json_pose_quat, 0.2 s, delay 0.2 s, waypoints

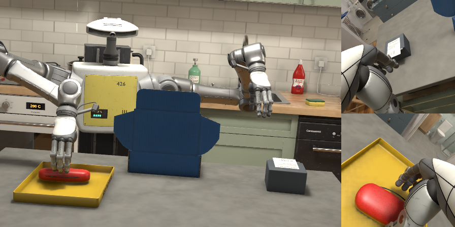R 679 -182 61, 1 0 -100, 98 -20 1, 76, tips 11 5 134, 25 98 136, 7 98 136, -12 99 131. L 435 516 195, 0 0 -100, -100 0 0, 104, tips 9 10 133, 25 -112 135, 6 -113 135, -11 -113 131. Base. Camera 2278 -219 559, -96 21 -20, 20 98 6
{"right": {"position": [0.679, -0.182, 0.061], "rotation": [0.001, 0.775, 0.632, 0.003], "gripper": 0.076, "thumb": [0.011, 0.005, 0.134], "index": [0.025, 0.098, 0.136], "middle": [0.007, 0.098, 0.136], "ring": [-0.012, 0.099, 0.131]}, "left": {"position": [0.435, 0.516, 0.195], "rotation": [0.001, 0.707, -0.707, 0.000], "gripper": 0.104, "thumb": [0.009, 0.010, 0.133], "index": [0.025, -0.112, 0.135], "middle": [0.006, -0.113, 0.135], "ring": [-0.011, -0.113, 0.131]}, "base": [0.000, 0.000, 0.000]}

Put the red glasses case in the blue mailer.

{"right": {"position": [0.679, -0.181, 0.034], "rotation": [0.001, 0.775, 0.632, 0.004], "gripper": 0.072, "thumb": [0.011, 0.008, 0.134], "index": [0.025, 0.096, 0.136], "middle": [0.007, 0.097, 0.135], "ring": [-0.012, 0.095, 0.131]}, "base": [0.000, 0.000, 0.001]}
